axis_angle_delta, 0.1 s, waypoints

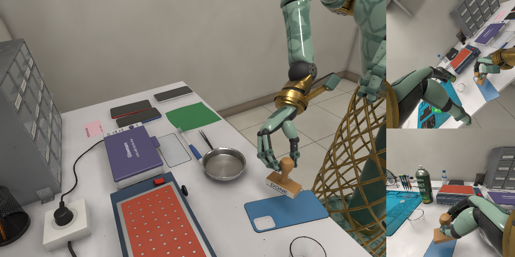R 474 76 118, 15 69 -71, 98 -22 0, 18, tips 12 22 104, 17 54 106, 4 53 105. L 375 150 287, 0 0 -100, -100 0 0, 81, tips 13 10 103, 18 -89 104, 3 -90 105. Camera 746 337 459, -28 -77 -57, -91 41 -9

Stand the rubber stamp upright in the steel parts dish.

right position: 2.6 -8.1 0.0; rotation: -0.01 0.02 -1.00 8.1; gripper: 0.5; thumb: 0.1 0.4 -0.1; index: 0.0 -0.4 -0.1; middle: 0.0 0.0 0.0
left position: 0.0 0.0 0.0; rotation: 0.42 -0.90 0.05 0.1
